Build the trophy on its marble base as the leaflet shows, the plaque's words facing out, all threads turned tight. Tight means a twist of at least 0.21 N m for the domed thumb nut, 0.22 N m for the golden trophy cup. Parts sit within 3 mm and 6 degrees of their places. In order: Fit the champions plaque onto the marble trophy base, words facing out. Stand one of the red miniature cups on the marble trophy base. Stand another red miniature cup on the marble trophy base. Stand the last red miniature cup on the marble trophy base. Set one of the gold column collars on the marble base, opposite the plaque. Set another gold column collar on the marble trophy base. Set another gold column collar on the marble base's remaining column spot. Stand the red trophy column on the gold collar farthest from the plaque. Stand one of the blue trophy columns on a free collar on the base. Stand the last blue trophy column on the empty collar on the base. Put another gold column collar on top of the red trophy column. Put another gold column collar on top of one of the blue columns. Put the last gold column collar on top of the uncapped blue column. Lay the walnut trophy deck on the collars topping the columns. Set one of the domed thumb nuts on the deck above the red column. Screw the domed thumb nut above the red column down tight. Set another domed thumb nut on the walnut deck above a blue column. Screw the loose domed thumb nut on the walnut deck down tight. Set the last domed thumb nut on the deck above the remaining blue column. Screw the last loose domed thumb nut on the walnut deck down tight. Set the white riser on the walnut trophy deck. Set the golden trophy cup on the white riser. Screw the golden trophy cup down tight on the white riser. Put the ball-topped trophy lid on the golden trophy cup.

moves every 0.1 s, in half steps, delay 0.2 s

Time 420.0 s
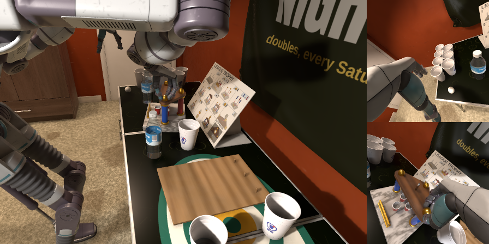C531 R480609494500600501589500545017t520538652i533576653m508575653e507510388 L392584595501600502431502427119t521514652i530370654m506370654e283589538

R502500507496616499500e480570594
R503502505496616499500e479538592
R503502505498614499500t503514497i499495499e482476595
R502500507498586499500t501506499i500498500m500498500
R503500505498546499500t500499500i500500499m500499500e491538516
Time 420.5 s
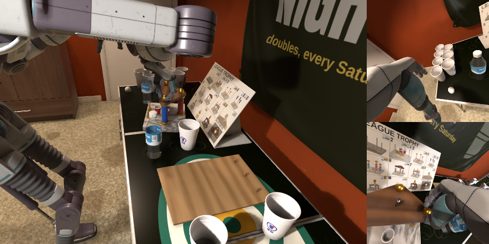C531 R480609494500600500585500448017t519539652i533576653m508576653e504524411 L392583595501600502431502427119t521514652i530370654m506370654e283589538

R503500503498514499500i500500499m500499500
R502502501500496500500t501498500m500499499
R499500502500460500500t501499500i500501500m500500499e506466495
R499502502500418500500t501498499i500502500m500502499e512436481
R500500500501394498500t500496500i500504501m500504500
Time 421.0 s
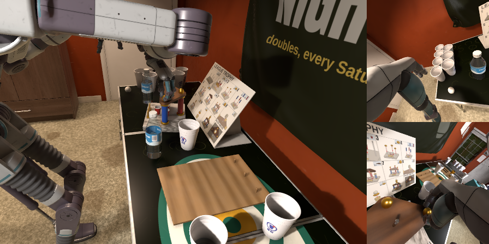C531 R481609495501600499559499420020t519537652i533577653m508578654e502526418 L392584594501600502431502427119t521514652i530370654m506370654e283589538

R501500498501386498500t500497500e517420444
R499498498502384501500i500502500e512418431
R499498498502384501500t501499500i500502500m500502500e512422412
R499498496502386501500e507434400
R499500496501386502500t501499501i500502501e502440394
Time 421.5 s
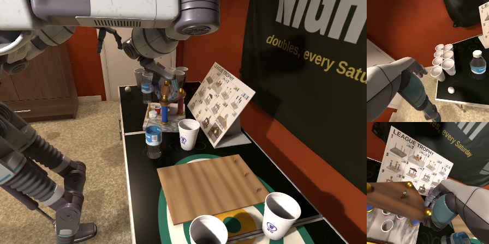C531 R481609495502600499600498496027t519533652i533581654m508582654e506507408 L392584595501600502431502427119t521514652i530370654m506370654e283589538

R501496496501390502500t501499501i500502501m501501501e498436401
R503498497503394503500t501499501i500502501m501501501e491440424
R502500499503400503500
R504498499501404504500i500501500m500501500e486428485
R502500499501410504500e484430518
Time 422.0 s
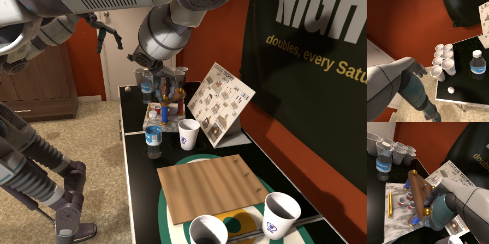C531 R480610494502600500556499583031t520532653i534583655m509584654e506490386 L392584594501600502431502427119t521514652i530370654m506370654e283589538

R506496502503444503500
R503498503501480502500
hold
hold
R500500500499498502500t501502500i500498500m500498500
